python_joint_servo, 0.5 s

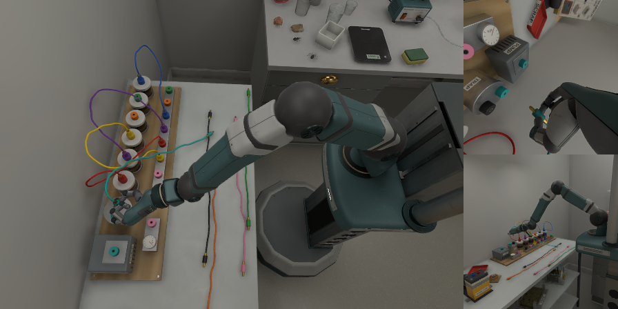R joints -13 48 100 -41 -78, 759 137 210, 85 -40 -35, 42 91 -2, 2, tips 18 34 106, 19 57 108, 6 45 63. Torso joints 747. Base. Camera 477 358 994, -5 -44 -90, -100 -1 6
arm.servo_j([-0.235, 0.831, 1.754, -0.718, -1.367])
arm.gripper.move(0.002)
arm.move_thumb(0.018, 0.034, 0.106)
arm.move_index(0.019, 0.057, 0.108)
arm.move_middle(0.006, 0.045, 0.063)
torso.move(0.747)
base.move(0.000, 0.000, 0.000)

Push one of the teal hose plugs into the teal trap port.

arm.servo_j([-0.237, 1.067, 1.523, -0.752, -1.433])
arm.gripper.move(0.000)
arm.move_thumb(0.019, 0.048, 0.098)
arm.move_index(0.022, 0.041, 0.098)
